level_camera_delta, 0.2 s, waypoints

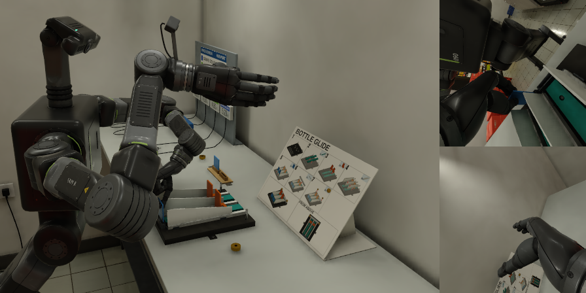R 76 175 911, 75 11 65, 64 8 -76, 96, tips 15 -12 123, 21 106 124, 4 106 125, -13 107 122, -28 104 102. L -176 632 1169, 6 87 -48, 95 11 30, 0, tips 15 -41 123, 23 -53 125, 6 -53 125, -10 -43 56, -22 -42 51. Base. Camera 721, 1 35 94, 100 -2 0

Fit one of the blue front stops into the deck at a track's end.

R500500500500500500500 L500505500500500500500t505463478i496521489m498520488r500500500l501500500 B500500500
